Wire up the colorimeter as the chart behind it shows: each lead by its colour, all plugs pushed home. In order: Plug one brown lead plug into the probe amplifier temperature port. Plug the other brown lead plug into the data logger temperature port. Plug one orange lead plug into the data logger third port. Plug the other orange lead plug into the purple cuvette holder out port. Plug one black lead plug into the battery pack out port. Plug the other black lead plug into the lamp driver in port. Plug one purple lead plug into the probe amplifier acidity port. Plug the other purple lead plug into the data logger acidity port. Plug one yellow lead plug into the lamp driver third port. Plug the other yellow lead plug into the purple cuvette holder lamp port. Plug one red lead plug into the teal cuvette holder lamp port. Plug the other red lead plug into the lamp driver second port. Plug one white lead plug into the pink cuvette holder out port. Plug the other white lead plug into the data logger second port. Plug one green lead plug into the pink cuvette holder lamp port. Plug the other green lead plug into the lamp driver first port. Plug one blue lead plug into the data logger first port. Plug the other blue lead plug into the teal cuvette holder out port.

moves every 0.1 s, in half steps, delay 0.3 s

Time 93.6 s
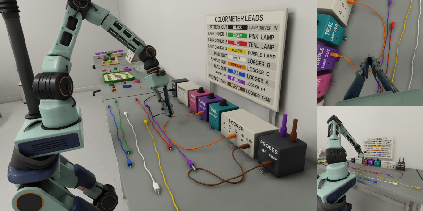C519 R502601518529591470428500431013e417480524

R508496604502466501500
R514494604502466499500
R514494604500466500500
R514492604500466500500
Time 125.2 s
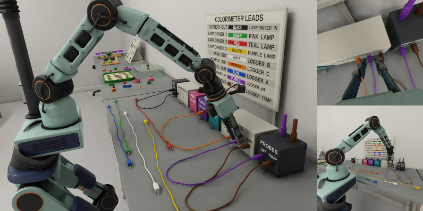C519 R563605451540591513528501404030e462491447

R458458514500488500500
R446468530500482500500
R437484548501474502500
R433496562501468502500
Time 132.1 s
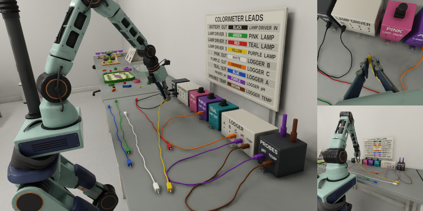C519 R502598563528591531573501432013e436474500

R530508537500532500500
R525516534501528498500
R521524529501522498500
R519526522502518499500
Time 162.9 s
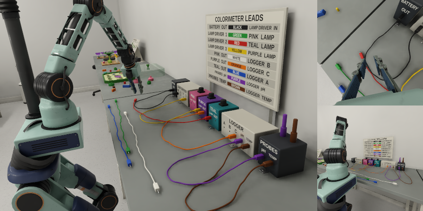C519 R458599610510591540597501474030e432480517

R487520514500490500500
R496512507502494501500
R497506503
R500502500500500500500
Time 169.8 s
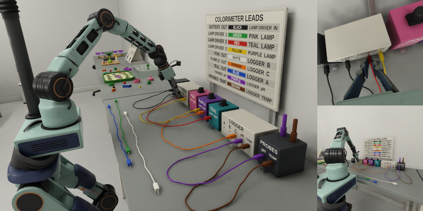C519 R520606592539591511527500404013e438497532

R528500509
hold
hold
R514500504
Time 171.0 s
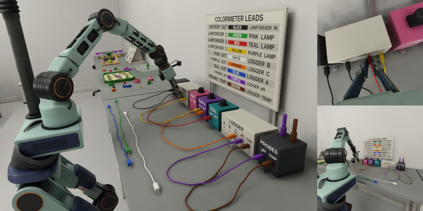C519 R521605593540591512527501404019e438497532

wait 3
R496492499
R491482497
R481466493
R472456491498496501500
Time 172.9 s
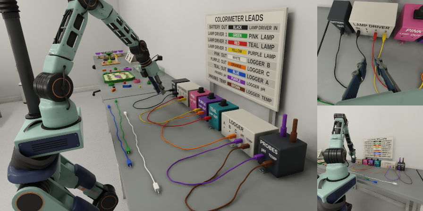C519 R492595582531591529568500427030e428475509

R439504478501464502500
R441506478499462502500
R439506476499462502500
R439506476501464502500
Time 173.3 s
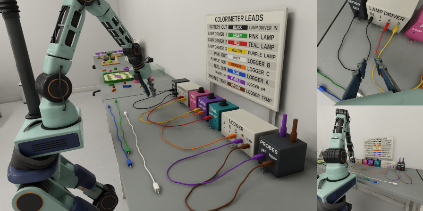C519 R479596577522591536586500449030e429471499

R441506476501464502500
R441506478501464502500
R441508478501464502500
R444514479500464500500
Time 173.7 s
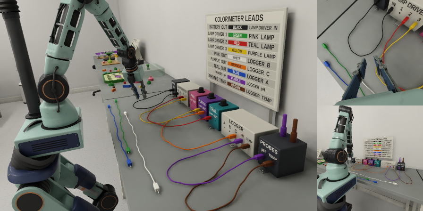C519 R467597572512591541596500472030e432469489

R453522483498468501500
R460528485499472502500
R469532486501476502500
R476532488501480502500
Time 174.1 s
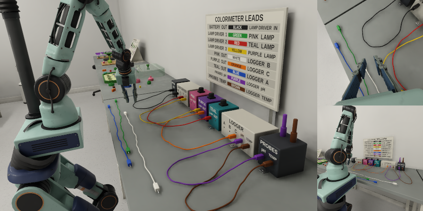C519 R453598566499590543600500502030e435469481

R484522494500486500500
R489514497498492501500
R495506497498496501500
hold
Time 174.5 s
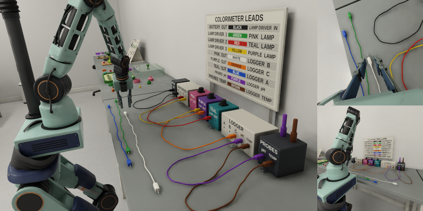C519 R446604563491590542598500519030e443473480

hold
hold
R501508502
R502518501
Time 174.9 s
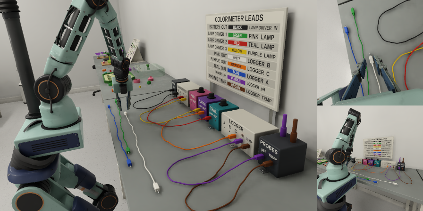C519 R444607563489591541597501525030e445474480

R502530501500498500500
R502534501
R502530499
R502520499
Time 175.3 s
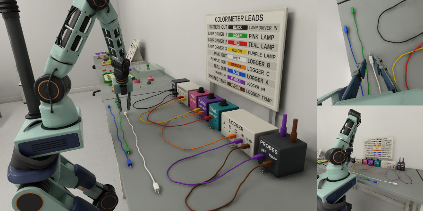C519 R444608563489591541597501525030e446475482

R499510498
hold
R500506500500500500490
R498506501500500500490
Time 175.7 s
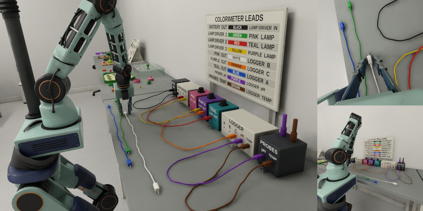C519 R445614563488591541597501526030e450478485

R498508501500500500490
R502506501500500500478
hold
hold
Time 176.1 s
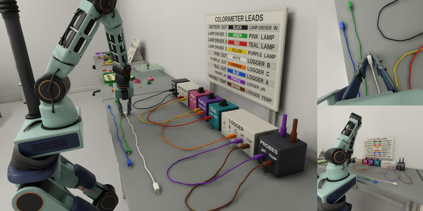C519 R445614563488590541597501526022e450478485

hold
hold
hold
hold
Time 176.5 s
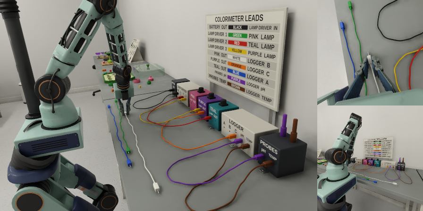C519 R445614563488590541597501526013e450478485

R500496500
R500484500
R502462501499502498500
R508448500499506498500
R520450498500512500500
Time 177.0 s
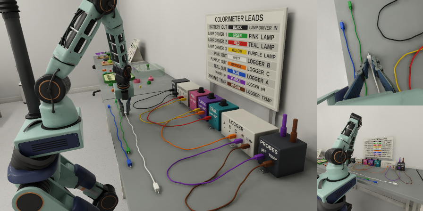C519 R445614563488590541597501526013e450478485

R536460496501520502500
R553474495501528502500
R563486496500534500500
R569494494499538498500
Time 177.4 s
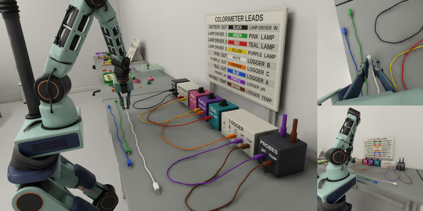C519 R447605563491591541598500521013e443473480

R569496492499538498500
R569496494501538498500
R569496492500538500500
R569494492500538500500
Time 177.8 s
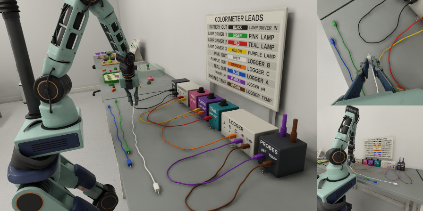C519 R460601562501591542600501496013e439471479

R569494492499538498500
R571494494499538498500
R569494494499538498500
R569496492500538500500
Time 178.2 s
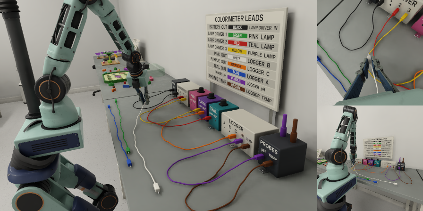C519 R475600560512591540595501468013e437470483

R569496492500538500500
R568496490499538498500
R569494492499538498500
R569494492499538498500
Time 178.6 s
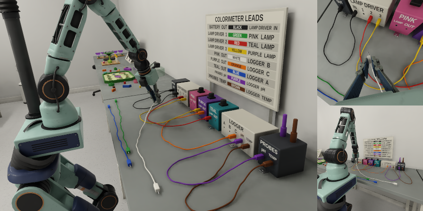C519 R491599559524591535582501442013e435471490

R567496493500538500500
R562500492500536500500
R556506492499532498500
R548516492499530498500
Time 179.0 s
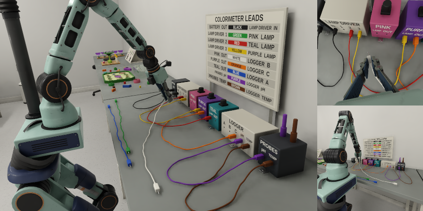C519 R506598557532591526562501421013e435473499

R538522495499526498500
R530526495499520498500
R521526494500514500500
R513520496502510499500
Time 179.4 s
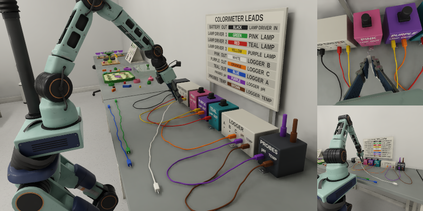C519 R517599556537591518543501410013e436478508

R510510497502506499500
R504504499
hold
hold
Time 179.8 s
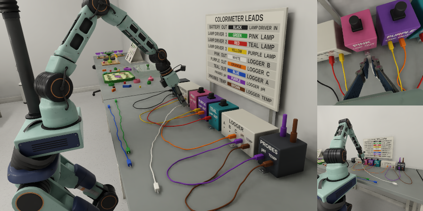C519 R524605555540591513528501404013e439482514

R503500497
R511502495
R517504493
R517504493
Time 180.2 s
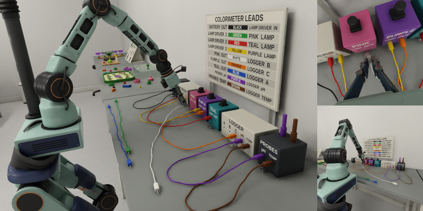C519 R524606554540591512528501404013e439483514

R516502497
R518500503
R518500505
R520500505
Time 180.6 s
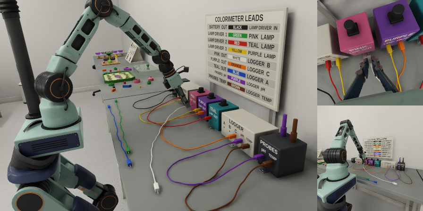C519 R528607553540591512528501404013e441484514

R525498507499500498500
R528500509
R528500509
R528500509
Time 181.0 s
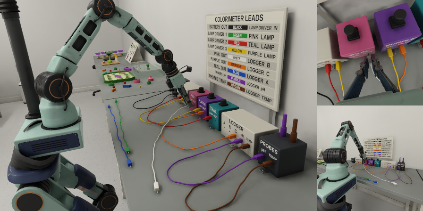C519 R530607554539591512528501404013e444486514

R525500507
hold
hold
R511500503
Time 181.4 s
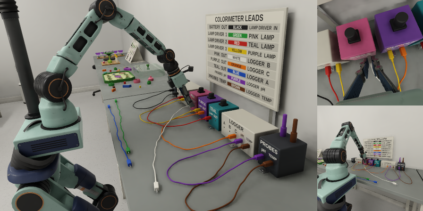C519 R532607554538592511527500404013e445487515

R500500500
R498498501
R498498501500500500517
hold
hold
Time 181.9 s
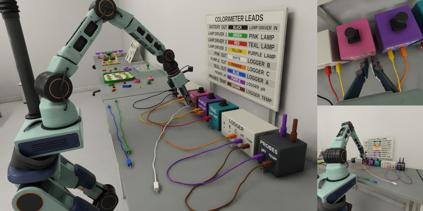C519 R532607554540591512528501404013e445486514

hold
hold
hold
R498492499
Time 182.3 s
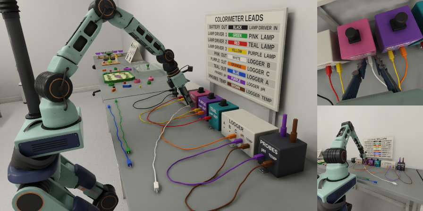C519 R532606554540591512528501404030e444486514

R491480497
R483464491500502500500
R475452485500504500500
R470452467500508500500
R470462446500516500500
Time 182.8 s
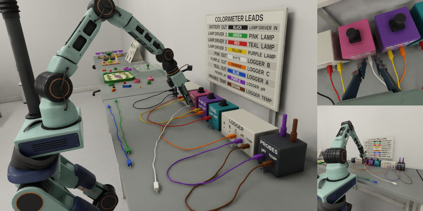C519 R531605554540591512528501404030e443485514

R471478423500524500500
R472494406500530500500
R473502395500534500500
R473504395498534501500
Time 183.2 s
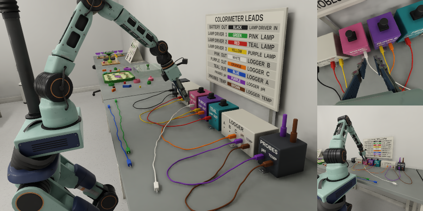C519 R525595547541591509521501402030e434477509

R473504393498534501500
R473504393498536501500
R473504393499536502500
R473506393501536502500
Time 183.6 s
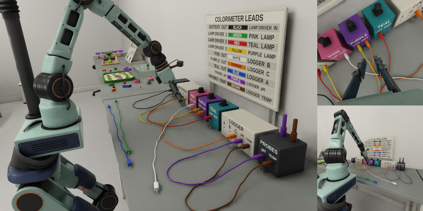C519 R519594525542591499497501400030e427472505

R475506393500534500500
R472504391498534501500
R473504393498534501500
R473504393498536501500
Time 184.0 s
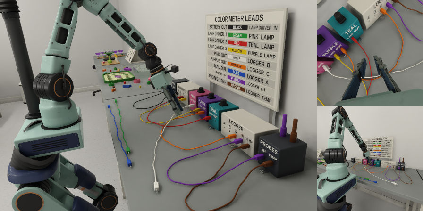C519 R514595504540591490474501403030e423469501

R472504391498536501500
R472504391498534501500
R472506391498536501500
R473504393498536501500
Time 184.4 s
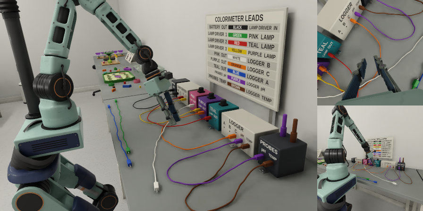C519 R507596477536591479447501415030e422468498

R472504391498534501500
R473504393498534501500
R473504393498536501500
R473504395498534501500
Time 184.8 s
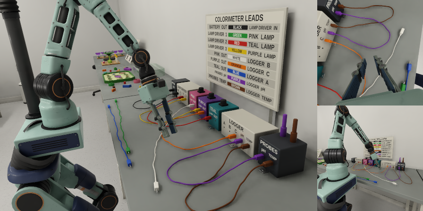C519 R501597454528591470426500433030e426468495

R473508400500534500500
R475512409500532500500
R480520427498530501500
R486526439498530501500
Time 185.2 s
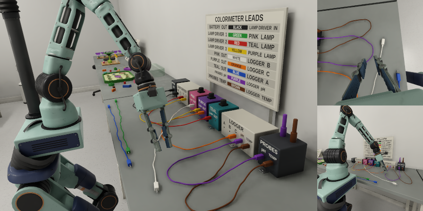C519 R496598433520591464413500451030e433470490

R490530459498526501500
R493528471500522500500
R495522483499516498500
R497512488499508498500
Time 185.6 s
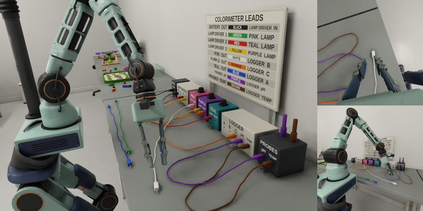C519 R491602413509591460403500476030e444474486

R497506497500504500500
hold
hold
hold
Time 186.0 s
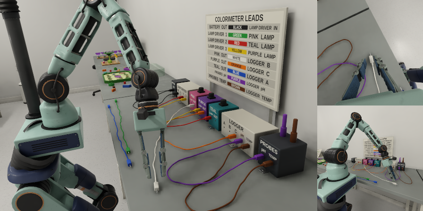C519 R490607409505591459401500489030e450478485

R500508500500504500500
R498518499500506500500
R498530499500506500500
R498534499500506500500
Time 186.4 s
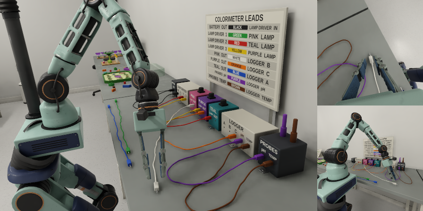C519 R490607408504591459401500490030e451479485

R500530500
R500520500
R500510500
R500506500500500500490
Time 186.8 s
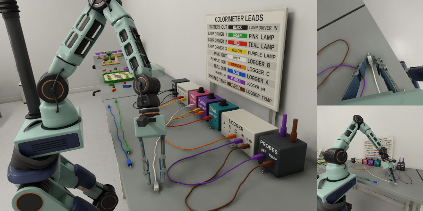C519 R489613408502591458400500494030e456482485

R500506500500500500490
R500506500500500500490
R502504499500498500490
R502504499500498500490
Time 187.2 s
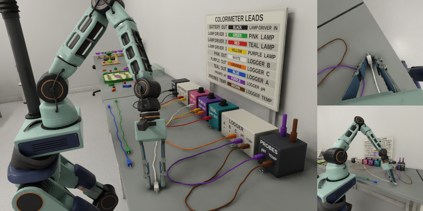C519 R489615408502591458400500495030e457484485

R500504500500500500486
hold
hold
hold
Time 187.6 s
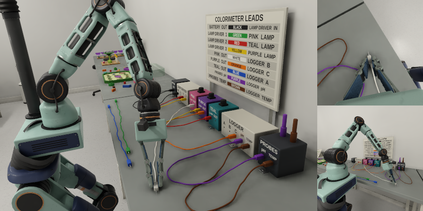C519 R489615408502591458400500494013e457484485

hold
R500494500
R500482500
R501464502500498500500
R506450505500496500500
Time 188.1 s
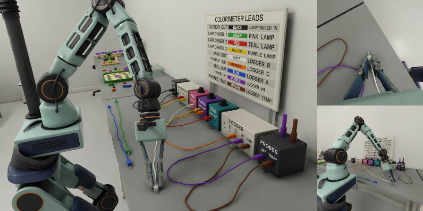C519 R489615408502591458400500494013e457484485

R513450515500490500500
R521460523500482500500
R532474532500474500500
R541488540500468500500
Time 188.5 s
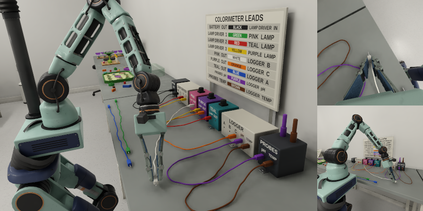C519 R490608409503591458400500493013e452480486

R547494545500464500500
R545496547500462500500
R544496543500462500500
R544496543499464498500
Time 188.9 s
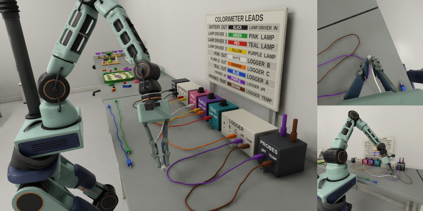C519 R496602416511591460403500475013e445475488

R544496543499464498500
R545496545502462499500
R545496545502462499500
R545494545500464500500
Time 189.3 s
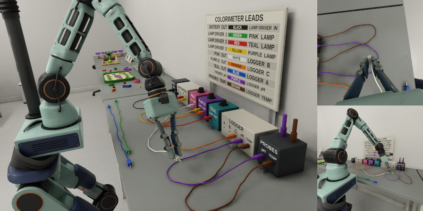C519 R505601424520591463413500451013e442473486

R543494548500464500500
R543496546502464499500
R544496543502462499500
R545496545500462500500
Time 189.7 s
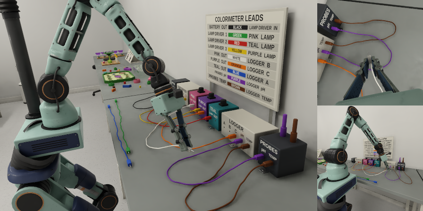C519 R516600436531591471432500426013e441472482

R545496545499464498500
R543496546502464499500
R543496546502462499500
R545496545502462499500
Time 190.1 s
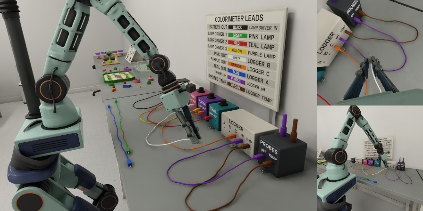C519 R526599446538591481456500410013e441472477

R543498546502464499500
R542498544500464500500
R539502541500466500500
R534508538502468499500
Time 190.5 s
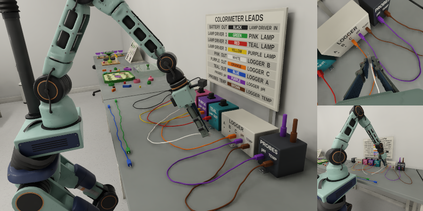C519 R535598456542591493482501402013e444473470

R529516533502472499500
R523524529499476498500
R518526524499480498500
R513524517500482500500
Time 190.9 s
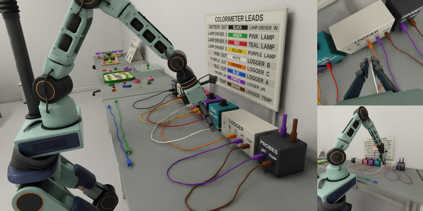C519 R544599465542591504508501400013e449477463

R510518512500488500500
R504512507500494500500
R501504504
R501502502502498499500
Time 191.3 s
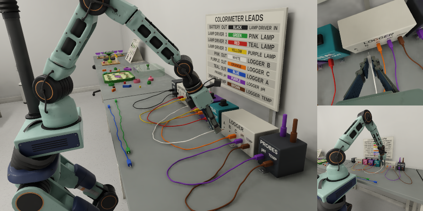C519 R548604471541591511524501403013e454481459

hold
R499500498500500500500
hold
hold
